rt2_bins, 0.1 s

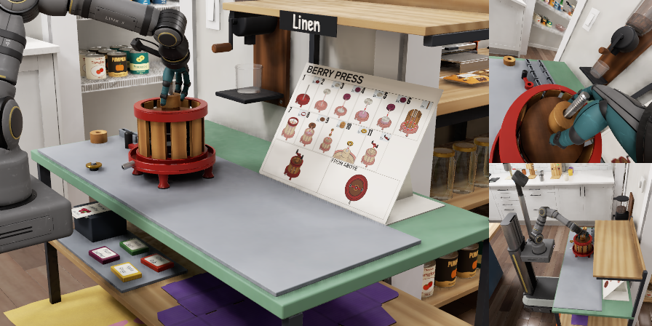R 494 35 201, -13 22 -97, 86 51 0, 61, tips 13 3 105, 17 76 106, 3 76 105. Base. Camera -350 -1388 558, 57 77 -30, 80 -60 0

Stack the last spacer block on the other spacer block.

0 129 126 137 128 128 128 59 127 128 128 128 128 128 128 128 128 128 128 128
